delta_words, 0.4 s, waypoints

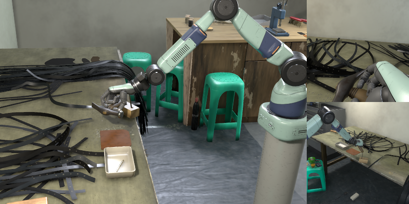R -162 667 1375, -37 82 -43, -92 -25 31, 11, tips 18 28 108, 19 63 109, 7 45 62, -10 42 56, -22 42 51. Camera 767, 1 41 91, 100 -3 0

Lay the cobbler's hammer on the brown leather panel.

R right 23 down 42 near 71 tipaway 7 ccw 7 tipright 6 close 11t502525484i504476482m500500501r500500500l501500500
